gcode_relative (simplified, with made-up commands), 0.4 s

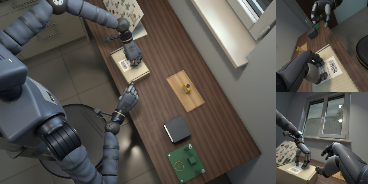R 434 -146 866, 68 55 -48, 64 -13 76, 25, tips 15 19 124, 15 74 125, 7 43 75, -10 40 66, -21 39 60. L 551 -14 783, -6 0 -100, 15 99 0, 26, tips 15 -26 124, 21 -68 125, 4 -66 124, -13 -68 121, -27 -70 109. Camera 196 -475 1976, 21 24 -95, 75 -66 0

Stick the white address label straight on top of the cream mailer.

T1 G91 G1 X0.1 Y0.0 Z0.0 A0.0 B0.0 C0.0 S24.3
T2 G91 G1 X16.9 Y-3.6 Z13.5 A0.0 B0.0 C0.0 S27.9
T2 M100 (middle) -0.8 -1.4 0.7
